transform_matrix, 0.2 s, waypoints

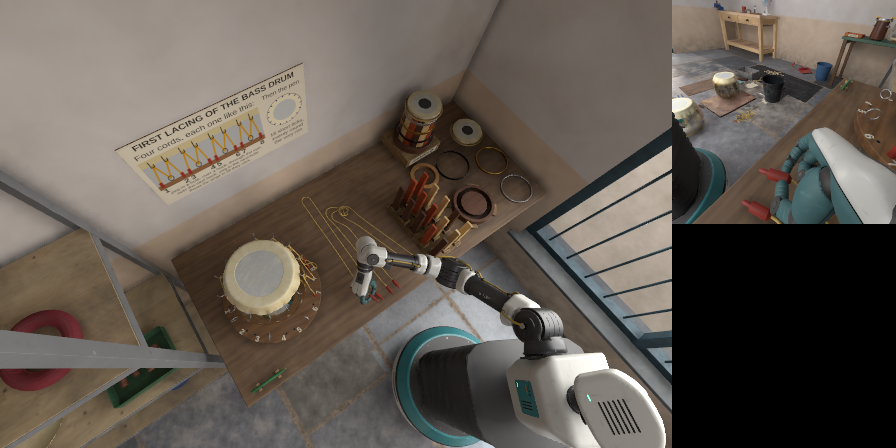R 450 -357 45, -40 33 -86, 64 77 0, 3, tips 18 33 106, 18 57 109, 6 45 64, -10 43 56, -22 42 51. Base. Camera 648 -116 1405, -5 -38 -92, -100 6 3
matrix: -0.661 0.637 -0.397 0.450 0.547 0.771 0.326 -0.357 0.514 -0.002 -0.858 0.045; gripper: 0.003; thumb: 0.018 0.033 0.106; index: 0.018 0.057 0.109; middle: 0.006 0.045 0.064; ring: -0.010 0.043 0.056; little: -0.022 0.042 0.051
base: 0.000 0.000 0.000

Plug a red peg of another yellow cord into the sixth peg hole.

matrix: -0.785 0.611 -0.102 0.502 0.605 0.792 0.085 -0.361 0.133 0.005 -0.991 0.071; gripper: 0.000; thumb: 0.018 0.037 0.104; index: 0.019 0.049 0.105; middle: 0.006 0.045 0.063; little: -0.022 0.041 0.052
base: -0.001 0.000 0.001
